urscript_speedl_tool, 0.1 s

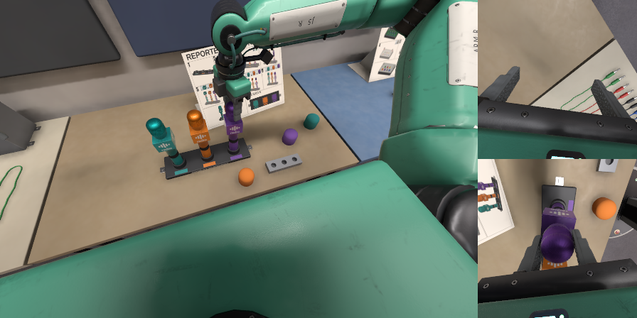R -18 345 371, 0 100 0, 52 0 -85, 44. L -555 270 172, 0 100 -1, -58 -1 -82, 110. Base. Camera 567, 0 86 51, 100 0 0

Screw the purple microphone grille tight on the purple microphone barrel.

speedl(in_tool([0.003, -0.002, -0.006, 0.00, 0.00, 0.00]), a=5) # right
rq_move(131) # right
speedl(in_tool([-0.004, -0.005, 0.002, 0.00, 0.00, 0.00]), a=5) # left
rq_move(0) # left
set_base([0.000, 0.000, 0.00])
